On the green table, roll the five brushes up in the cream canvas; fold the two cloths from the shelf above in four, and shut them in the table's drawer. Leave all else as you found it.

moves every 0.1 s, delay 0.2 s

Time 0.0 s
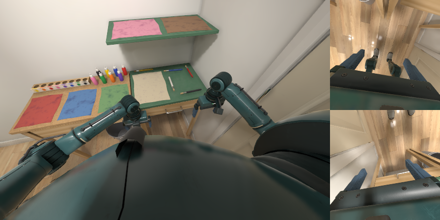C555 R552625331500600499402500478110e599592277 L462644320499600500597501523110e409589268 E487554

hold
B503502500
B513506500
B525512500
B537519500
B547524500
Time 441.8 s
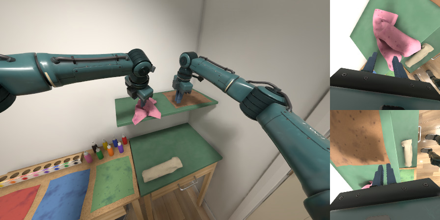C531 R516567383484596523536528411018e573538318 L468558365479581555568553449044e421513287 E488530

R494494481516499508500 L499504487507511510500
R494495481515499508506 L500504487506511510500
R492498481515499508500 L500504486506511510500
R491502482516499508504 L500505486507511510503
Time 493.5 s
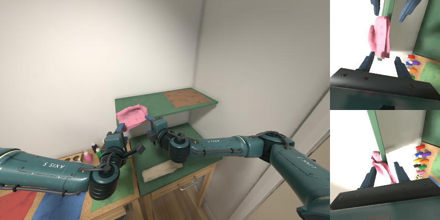C531 R478577353444514582505599487050e584570310 L455579342488513598505599487057e392546279 E488530

R494500511500500501497 L495499512
R496500508500500500497 L497499509500500500493
R498500504 L499499504
R499500501500500500494 L500499501500500500491
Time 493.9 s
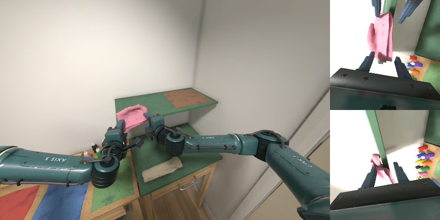C531 R476577358444513582505599487045e582570311 L453579347487513598505599487052e391545278 E488530

L500498500
R500499500500500500494 L500498500500500500494
R500499499 L500498499
R501498499500500500494 L500497499500500500493
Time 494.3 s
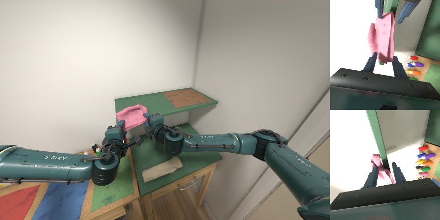C531 R475577358444513582505599487034e581570311 L453579347487513598505599487038e391545278 E488530

hold
R500499500500500500493 L501498500500500500493
R500499500 L501498500
R500499500500500500494 L500497500500500500494
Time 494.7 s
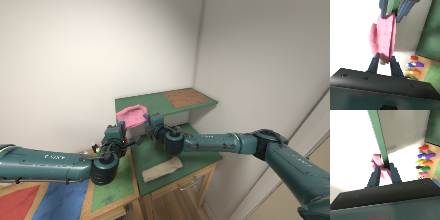C531 R476576358444513582505599487022e582570311 L453578347487513598505599487025e391545278 E488530

R500498499 L500497499
R500499499500500500495 L500498499500500500493
R500499500 L500498500
R500499500500500500497 L500498500500500500497
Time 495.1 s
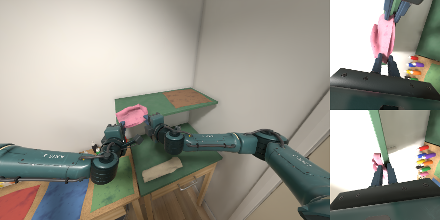C531 R476576358444513582505599487009e582570311 L453577347487513598505599487012e391544278 E488530

L500498500
R500499499500500500504
R500499500 L500499500
hold
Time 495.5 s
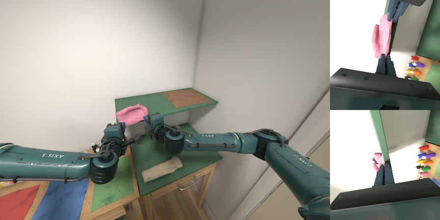C531 R476575358444513582505599487003e582569311 L453576347488513598505599487003e390544278 E488530

L500500500
R500500500500500500495 L500500500500500500495
hold
hold
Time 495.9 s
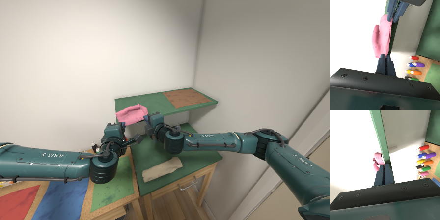C531 R476575358444513582505599487003e582569311 L453575347487513598505599487003e390544278 E488530

hold
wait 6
R500496499 L499496500e501494500
R500492499499500499500 L499492500499500499500
R500485498498500499500 L500486499498500499500
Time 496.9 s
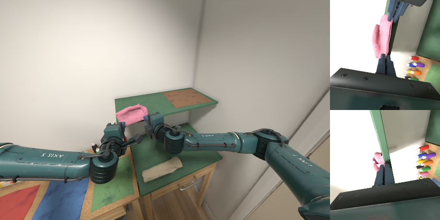C531 R476575358444513582505599487002e582569311 L453575347487513598505599487002e390543278 E488530

R500480498497500499500 L499481499497500499500
R500477497497500499500e499480506 L499477499497501499500
R499476497497500498500 L499476499497501499500
R499475497497500498500 L499475498498500499500
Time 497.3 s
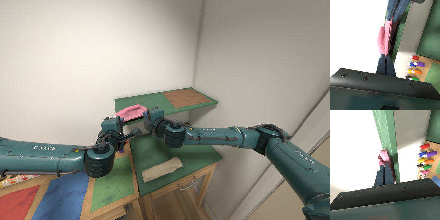C531 R476568357444517581506599484002e581565312 L452569346488517598506598484002e389539277 E488530

R499474497497500499500 L499475498497500499500
R500472496497500499500 L499473498496500499500e498480493
R500471496496500498500 L499472498496500498500e498479492
R500470495496500498500 L499471497496500498500e497480491
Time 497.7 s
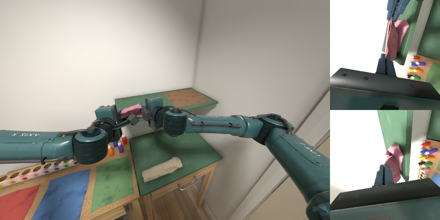C531 R475558356445521581508598480002e580557315 L452558346489521597508598480002e387533274 E488530

R500470496496500498500 L499471497496500498500
R500470496496500499500 L500470497496500498500
R500470496495500499500 L500471497496500499500
R500471496495500498500 L500471497496500499500
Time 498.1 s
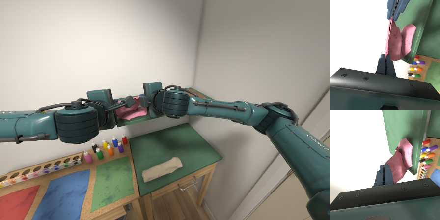C531 R475545354445527579511596474002e579548316 L452546345489527596511596474002e386525270 E488530

R500472496496500498500 L499472497496500498500
R500474497496500498500 L499474497496500498500
R500475498497500499500 L500476498496500499500e502485494
R500477499497500499500 L500478499496500499500e503486495
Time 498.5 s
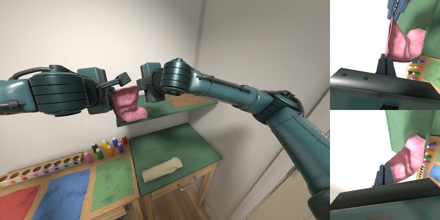C531 R475532352446535577514594467002e576537317 L451532343490534594513594468002e386518267 E488530

R500479499497500499500 L500479499496500498500e503489496
R500479499496500499500 L500479499497500498500e503490496
R500479499496500498500 L500479499497500499500
R500479499496500498500 L501479499497500499500
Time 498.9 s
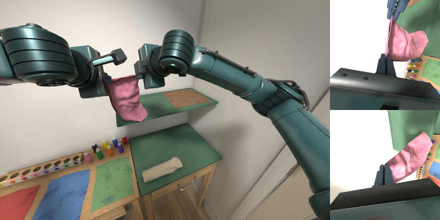C531 R475523352447538575515592464002e574532317 L451524343491538592515592463002e387514265 E488530

R500479499497500499500 L500480499496500499500
R500480499497500499500 L500480499496500499500
R500482499497500499500 L500482499497500499500
R500486499498500499500 L500486499498500499500
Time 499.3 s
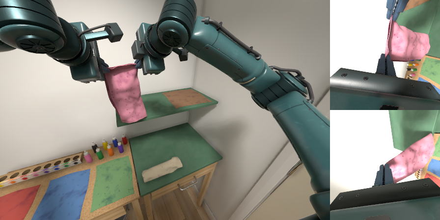C531 R475514351448543573517590459002e571526316 L451515342491543590516590459002e389509264 E488530

R500490500 L500490499499500499500
hold
R500499500
hold
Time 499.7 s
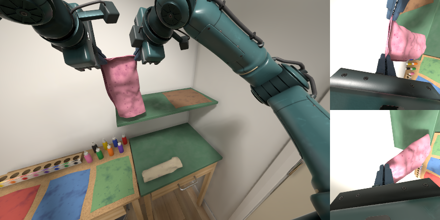C531 R475509351448546572518588457002e569522316 L451510342492545589518588457002e390507264 E488530

R500500500499500500500
hold
hold
hold
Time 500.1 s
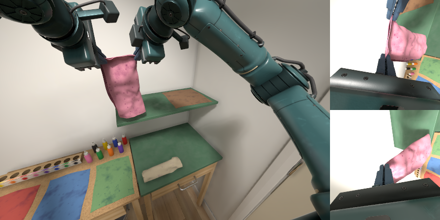C531 R475509351448546572518588456002e569522315 L452510342492545589518588457002e391507264 E488530

hold
hold
hold
hold
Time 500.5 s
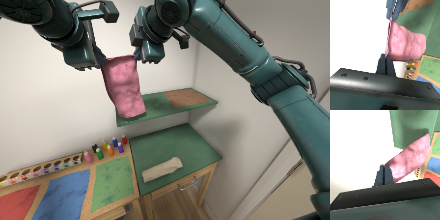C531 R475509351448546572518588456002e569522315 L451510342492545589518588457002e391507264 E488530

hold
hold
hold
hold
R500502499e502498499 L500501499499500500500
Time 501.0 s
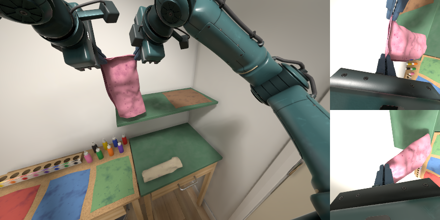C531 R475509351448546572518588456002e569522315 L451510342492545589518588457002e390507264 E488530

R501504498 L501503498
R502506496499500499500 L502507497499500500500
R502509495 L502510495499500499500
R502511494 L502511494498500499500
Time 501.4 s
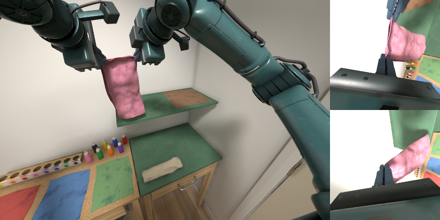C531 R476510350448547572518588456002e569522315 L452511341492546588518588456002e390507264 E488530

R502512494499500499500 L502511494
R503512494498500499500 L503512494498500500500
R502514495 L502513495
R501515497 L501515497
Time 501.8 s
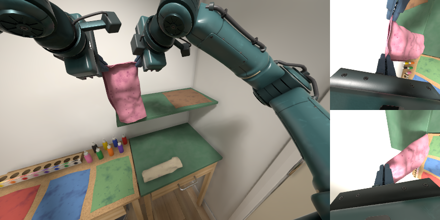C531 R476515347449548571519587455002e571524316 L453516339492548587518587454002e390508264 E488530

R500516499 L500516499
R499516501 L499516502499500499500e497504500
R498514505499500499500 L498514505
R496511509 L496510509
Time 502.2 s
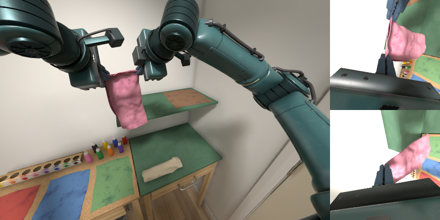C531 R477522347449549571519587454002e572527316 L453523338493549587519586453002e388511264 E488530

R494507513499500500500 L495508513499500500500
R493504517499500500500 L493505517498500499500
R493503519498500499500 L493503518
R493504518 L493503518499500499500
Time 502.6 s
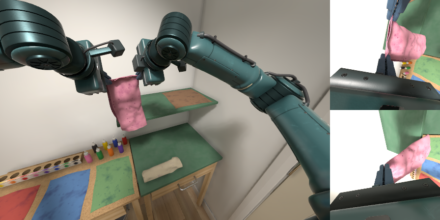C531 R475525351449550570519586453002e572529317 L451526342493550586519586452002e388512265 E488530

R493505517499500500500 L493504518499500500500
R494506517499501500500 L494506517499500499500
R494507516 L494508516498500499500
R494508515499500499500 L494509515
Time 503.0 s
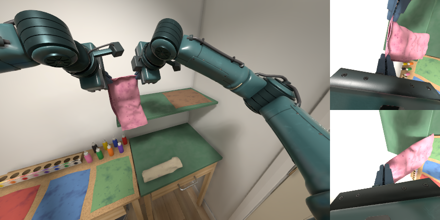C531 R472527359450552569520585451002e568530318 L448528350493551586520585451002e388515267 E488530

R494509514 L493509514499500500500
R494510514499500500500 L494509514
R494510514499500500500 L494509514499500499500e501504503
R494510515499500499500 L494510515e502503503
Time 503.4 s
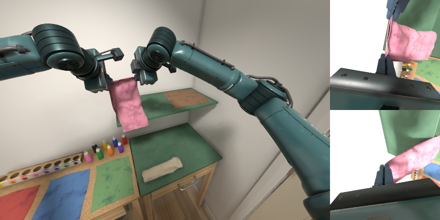C531 R469531365450553569521584450002e565532319 L446532356494553585520584449002e388517269 E488530

R495510514499500499500 L495510514
R495511513498500500500e494501501 L495511513499500500500
R495511513 L495512512498500500500
R495512512499500500500 L495512512
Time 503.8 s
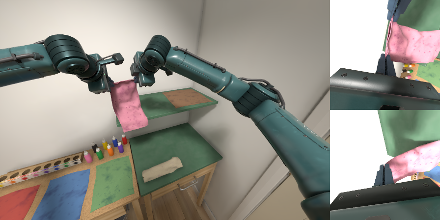C531 R467535371451555568521583449002e562534319 L443536362494554584521583448002e389519270 E488530

R495514511 L495513512499500499500
R495513512499500499500 L495513512
R495513512 L495513511499500499500
R496512511499500500500 L496512511
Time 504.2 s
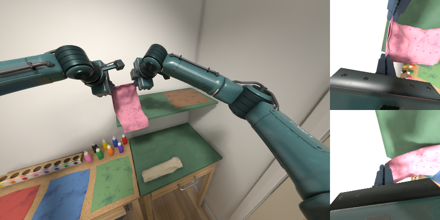C531 R464541377451556567522582447002e559536320 L441542368494556583522582447002e390523273 E488530

R497512510499500500500 L496511510499500500500
R497508507 L497509508499500500500
R497506505 L498506505
hold
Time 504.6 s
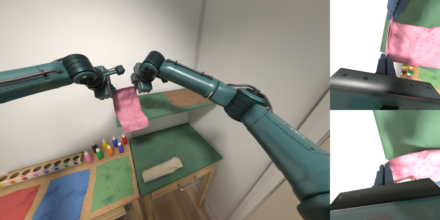C531 R463546381451557566522581446002e557538320 L439547372494557582522581445002e390525274 E488530

hold
L500500500
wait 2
R500500501 L499500501
R499500503 L499500503
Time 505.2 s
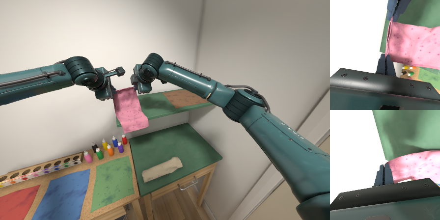C531 R462546382451557566522581446002e556539320 L439547373495557582522581445002e390526274 E488530

R498500505499500500500 L498500505
R497500506 L497500507
R496499507 L496500508
R496499507 L496500508
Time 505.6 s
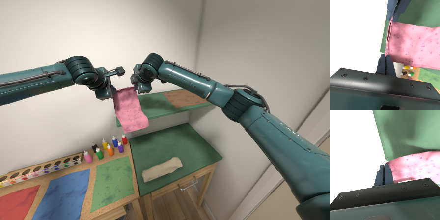C531 R462546383451557566522581446002e555539320 L438547374494557582522581445002e391526275 E488530

R497500507 L496499508
R497500507 L496499507
R497500506 L498500505
L498500504500500499500
